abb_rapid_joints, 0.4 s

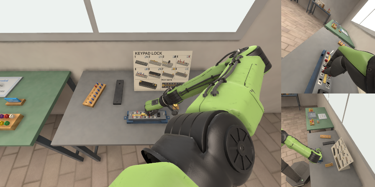R joints -57 88 112 3 55, 308 -347 78, 6 4 -100, 76 64 7, 0, tips 16 39 125, 17 53 126, 7 45 65, -10 43 57. Torso joints 833. Base. Head -46 52. Camera 102 -54 732, 43 -45 -78, -72 -70 0
MoveAbsJ [-57.1,87.9,111.6,3.0,55.0], vmax, fine, tool0;
g_MoveTo 0.0;
Set_thumb [15.5,39.3,124.8];
Set_index [16.7,53.5,126.2];
Set_middle [6.7,44.6,64.8];
Set_ring [-9.8,42.5,57.3];
Set_torso [833.3];
Set_base [0.0,0.0,0.0];
Set_head [-45.8,51.6];

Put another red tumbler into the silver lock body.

MoveAbsJ [-56.5,85.8,111.2,4.0,52.4], vmax, fine, tool0;
Set_thumb [17.7,47.6,122.5];
Set_index [18.2,44.0,123.0];
Set_ring [-9.8,41.7,57.8];
Set_torso [832.5];
